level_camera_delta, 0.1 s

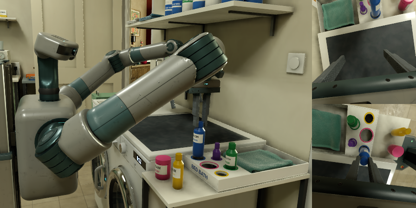R 174 270 1027, 0 100 0, -92 0 -39, 26. L 147 235 1250, 25 94 -22, -91 15 -39, 128. Base. Camera 452, 1 19 98, 100 -3 0

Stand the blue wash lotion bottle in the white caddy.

R500501500500500500494 L500500500 B500500500
